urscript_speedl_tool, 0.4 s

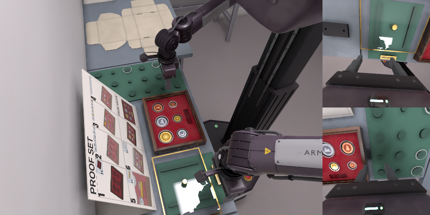R 15 752 676, 0 100 0, -23 0 97, 49. L 174 723 235, 0 100 0, -23 0 97, 81. Base. Camera 822, -1 81 58, 100 1 0

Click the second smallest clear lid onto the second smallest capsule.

speedl(in_tool([0.017, 0.210, -0.001, 0.00, 0.00, 0.00]), a=5) # right
rq_move(141) # right
speedl(in_tool([0.000, 0.000, 0.000, 0.00, 0.00, 0.00]), a=5) # left
rq_move(67) # left
set_base([0.000, 0.000, 0.000])
